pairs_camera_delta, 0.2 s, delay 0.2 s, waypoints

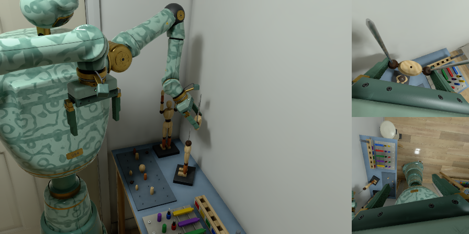R -208 15 792, -7 85 52, -74 30 -60, 110. L 100 13 1398, 59 75 30, -18 48 -86, 103. Base. Camera 1080, 7 -85 -51

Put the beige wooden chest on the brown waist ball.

R: position x=+0 y=+0 z=+0 rotation rx=-0.2 ry=-0.2 rz=+0.2 | L: position x=-13 y=-3 z=+6 grip=-9 | base forward=+0 left=+0 turn_left=+0.0
